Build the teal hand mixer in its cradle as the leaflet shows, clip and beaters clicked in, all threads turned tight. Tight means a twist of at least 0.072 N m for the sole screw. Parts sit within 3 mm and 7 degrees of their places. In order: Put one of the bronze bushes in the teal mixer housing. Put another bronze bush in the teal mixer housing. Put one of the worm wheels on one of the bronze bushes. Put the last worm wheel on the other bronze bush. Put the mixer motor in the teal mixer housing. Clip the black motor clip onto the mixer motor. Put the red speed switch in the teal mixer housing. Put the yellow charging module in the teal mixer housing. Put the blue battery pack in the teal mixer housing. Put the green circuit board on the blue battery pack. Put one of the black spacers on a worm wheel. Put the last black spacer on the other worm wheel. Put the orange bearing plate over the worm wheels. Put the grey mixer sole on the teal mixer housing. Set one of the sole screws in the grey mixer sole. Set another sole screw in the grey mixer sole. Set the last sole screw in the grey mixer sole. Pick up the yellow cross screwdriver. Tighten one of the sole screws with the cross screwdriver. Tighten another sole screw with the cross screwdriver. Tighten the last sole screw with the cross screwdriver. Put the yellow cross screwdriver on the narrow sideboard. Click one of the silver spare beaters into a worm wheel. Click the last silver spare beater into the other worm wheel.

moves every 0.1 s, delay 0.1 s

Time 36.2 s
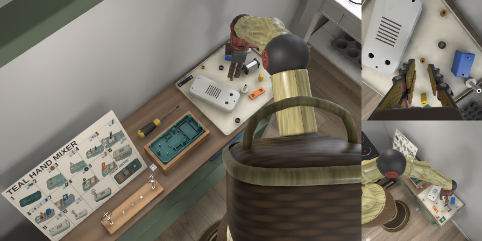C566 R547842460500600500501500600026e559701383

R500512500
R501519499
R501521499
R501521498
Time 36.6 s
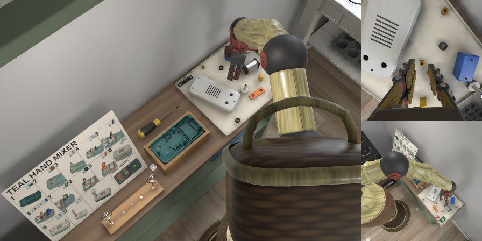C566 R547846461500600500501500600026e559704385

R500518499
R500515499
R500510499
R500504499
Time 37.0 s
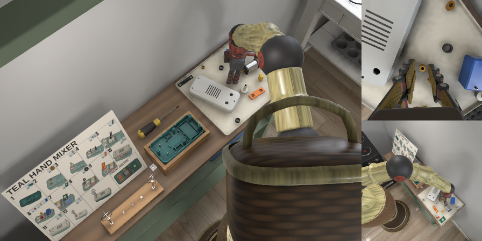C566 R547856461500600500501500600026e559709388

hold
hold
R500499499500500500482
hold
hold
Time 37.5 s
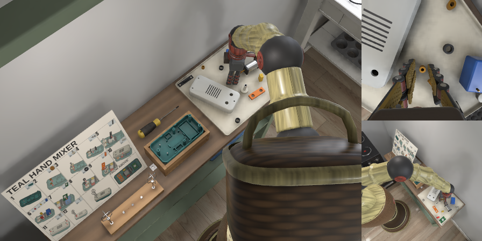C566 R547857461500600500501500600026e558710389

R500498500
hold
hold
hold
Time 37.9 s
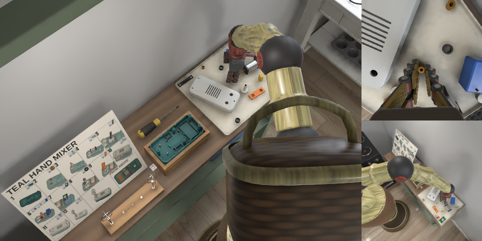C566 R547857461500600500501500600011e558710389

R501497498
R500489498500500500497
R499478498500499500500
R495464495501495500500
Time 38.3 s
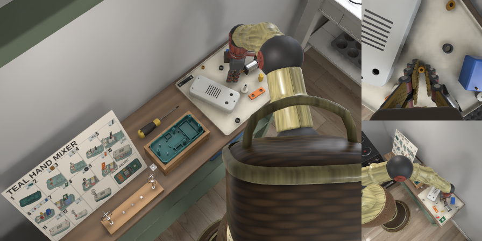C566 R547854461500600500501500600011e559710388

R491455489501489500500
R484452480500484500500
R477455474499482500500
R471462469499479500500
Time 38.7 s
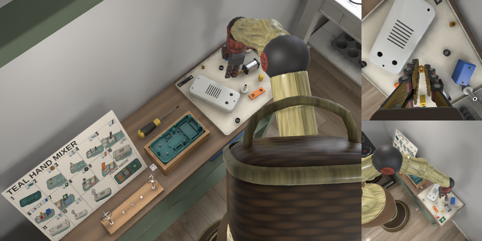C566 R542837455500600501484499599011e558697380

R468468465499477500500
R466473462499475499500
R465476461499474500500
R464480460499473500500
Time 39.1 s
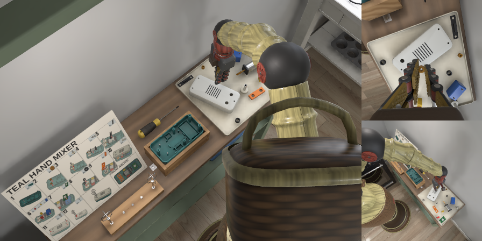C566 R529824441501600501453499588011e553686366

R464484459499472500500
R463487458499471500500
R463489458499471500500
R463491458499471500500
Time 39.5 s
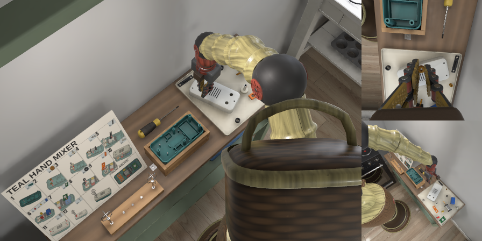C566 R514818424501600501422500563011e548678354

R462493458499471500500
R462495457499472501500
R462498457499473501500
R463500457499475501500
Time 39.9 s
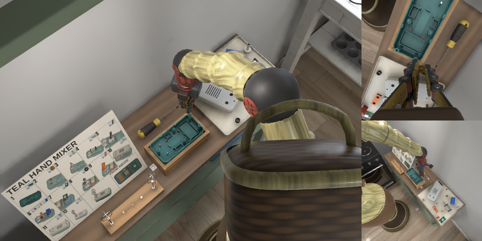C566 R499816407501600501404500527011e542674344

R463503458499477500500
R463507458499479500500
R464511459499480501500
R469517465499484501500
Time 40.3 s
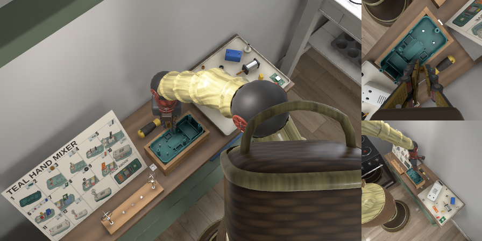C566 R483818389501600501400501495011e536674337

R476522473499488501500
R487523484499493501500
R495520494
R501511499
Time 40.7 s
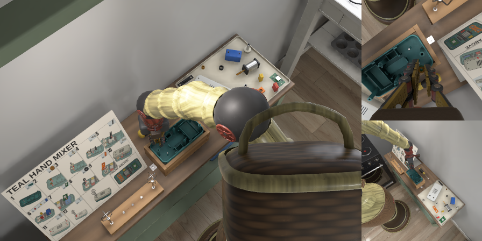C566 R475827380501600500402501480011e528677335

hold
hold
hold
hold
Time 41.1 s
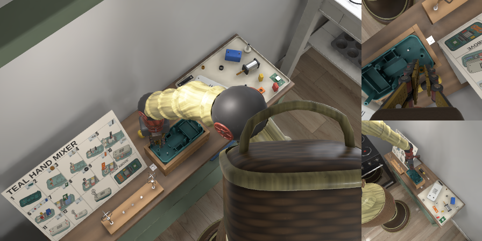C566 R475829380500600500402500480011e527679336

R502500500
R505501499
R507502499
R506502499
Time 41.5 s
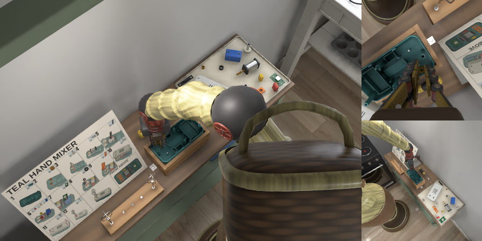C566 R476830380500600500402500480011e527679337

R503502499
R501503499
R501504499
R501504500
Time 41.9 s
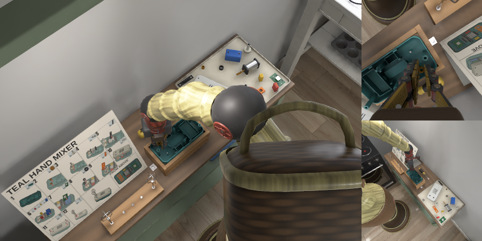C566 R477832380500600500402500480011e527679337

R502504500
R502503500
R502503499
R501503499
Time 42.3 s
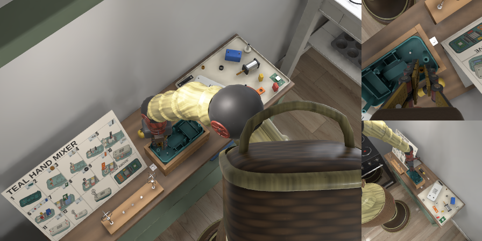C566 R477834380500600500402500480011e526681338

R501504499
R501504500
R501504499
R501502499
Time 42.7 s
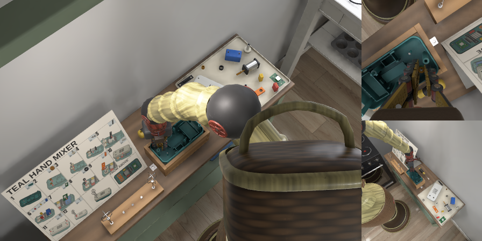C566 R477836380500600500402500480011e525682339

hold
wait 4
R503498500
hold
hold
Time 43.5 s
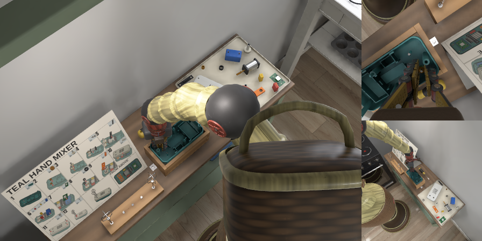C566 R477837380500600500402500480011e524682339

R501499499
hold
R501499499500500500506
hold
hold
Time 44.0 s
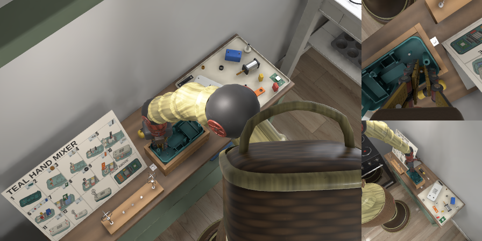C566 R477837380500600500402500480011e524682339

hold
hold
hold
R502496499
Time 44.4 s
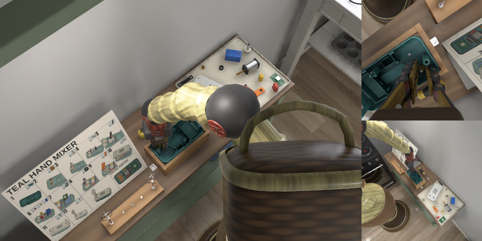C566 R477837380500600500402500480017e524682339

R502488499
R501478499
R501467500
R502463501
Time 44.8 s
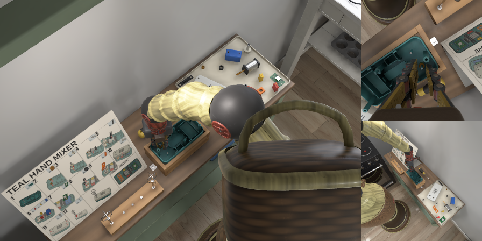C566 R477832380500600500402500480017e526680338

R504468505500502500500
R508477511500504500500
R513484525499510500500
R518490537499517500500
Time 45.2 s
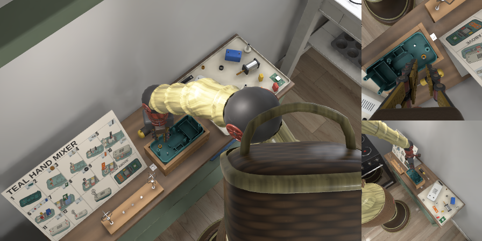C566 R479820383500600500401500484017e532675334

R523494545498523500500
R525495547498527500500
R526497547498531500500
R525499547499534500500
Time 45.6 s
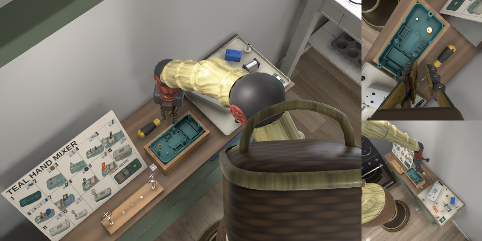C566 R487818402499600497402500519017e536676342

R525501548499536500500
R524502548499537501500
R524503548499538502500
R525504547499539502500
